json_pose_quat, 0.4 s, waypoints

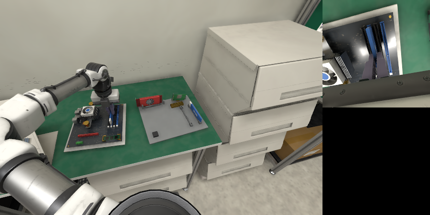R 761 182 51, 0 0 -100, 4 -100 0, 5. Base. Camera 249 -8 596, 69 -7 -72, -10 -99 0
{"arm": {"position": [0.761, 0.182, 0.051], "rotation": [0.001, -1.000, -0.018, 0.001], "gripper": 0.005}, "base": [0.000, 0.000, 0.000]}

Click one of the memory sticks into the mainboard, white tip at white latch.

{"arm": {"position": [0.761, 0.182, 0.041], "rotation": [0.001, -1.000, -0.023, 0.000], "gripper": 0.000}, "base": [-0.001, 0.000, 0.000]}
